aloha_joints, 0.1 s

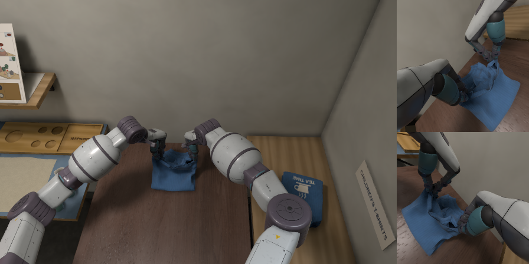R joints 112 21 -95 70 84 -52 13, 887 41 131, -14 -3 -99, 77 62 -13, 0, tips 20 48 154, 29 63 155, 6 62 153. L joints 80 36 -45 89 48 -79 25, 849 192 132, -14 -4 -99, -97 20 13, 0, tips 21 -45 154, 30 -63 155, 6 -61 153. Torso joints 423. Base. Camera 123 -239 1218, 62 21 -75, 29 -96 -2
[1.396, 0.622, -0.778, 1.553, 0.846, -1.376, 0.440, 0.00, 0.021, -0.045, 0.154, 0.030, -0.063, 0.155, 0.006, -0.061, 0.153, 1.963, 0.364, -1.662, 1.220, 1.474, -0.905, 0.232, 0.00, 0.020, 0.048, 0.154, 0.029, 0.063, 0.155, 0.006, 0.062, 0.153, 0.423, 0.000, 0.000, 0.000]

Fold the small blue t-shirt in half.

[1.407, 0.589, -0.787, 1.460, 0.839, -1.339, 0.393, 0.00, 0.025, -0.083, 0.138, 0.028, -0.039, 0.144, 0.007, -0.053, 0.149, 1.932, 0.312, -1.645, 1.109, 1.493, -0.895, 0.159, 0.00, 0.025, 0.084, 0.138, 0.028, 0.038, 0.144, 0.007, 0.053, 0.149, 0.423, 0.000, 0.000, 0.000]
